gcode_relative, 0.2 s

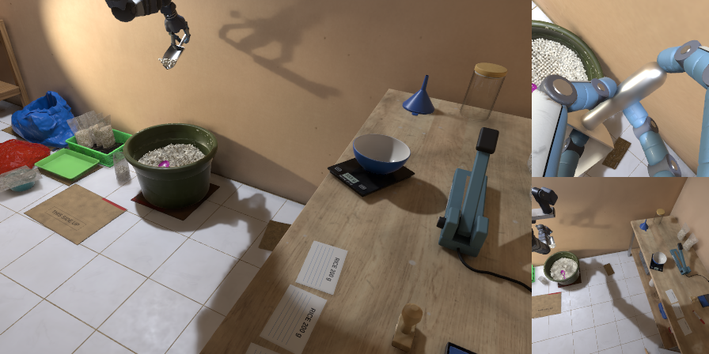R -67 541 837, -6 51 -86, 99 12 0, 13, tips 0 -15 146, 50 0 146, 1 14 146, -49 -1 146. Base. Camera 1182 -1017 1410, -36 74 -57, 89 46 4

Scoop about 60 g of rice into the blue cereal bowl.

G91 G1 X-0.4 Y-0.2 Z11.0 A0.0 B0.0 C0.0 S0.5
